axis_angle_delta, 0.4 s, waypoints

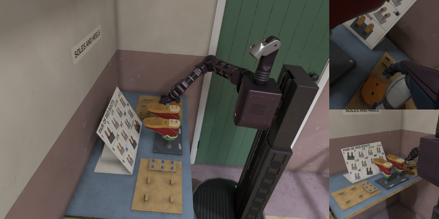R 536 -227 810, 0 0 -100, 99 13 0, 68, tips 13 -1 105, 20 79 105, 5 80 105, -9 34 55, -18 33 50. Base. Camera 350 1011 1676, 12 -82 -56, -98 -18 6

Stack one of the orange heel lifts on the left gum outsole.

position: 0.0 0.3 -2.7; rotation: -0.47 -0.67 0.58 0.1; gripper: 6.9; thumb: 0.0 0.0 0.0; index: 0.0 0.0 0.1; middle: 0.0 -0.1 0.0; ring: 0.0 0.0 0.0; little: 0.0 0.0 0.0
base: 0.0 0.0 0.0
